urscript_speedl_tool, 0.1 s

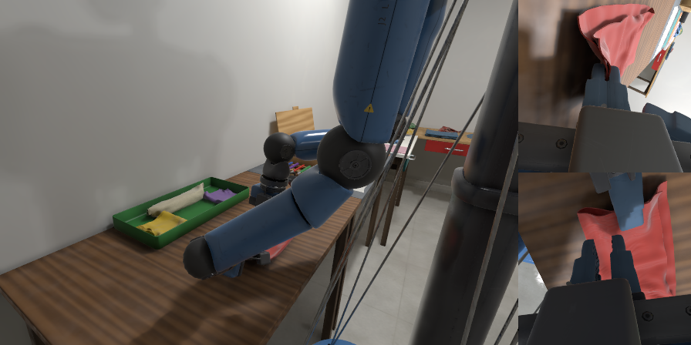R 31 369 606, -10 99 -7, -84 -5 54, 16. L -8 423 609, 37 47 80, 20 -88 43, 3. Base. Camera 456, 1 32 95, 100 -4 0

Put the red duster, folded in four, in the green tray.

speedl(in_tool([-0.010, 0.014, -0.071, -0.01, 0.06, 0.00]), a=5) # right
rq_move(211) # right
speedl(in_tool([0.000, 0.000, 0.000, 0.00, 0.00, 0.00]), a=5) # left
rq_move(247) # left
set_base([0.000, 0.000, 0.00])
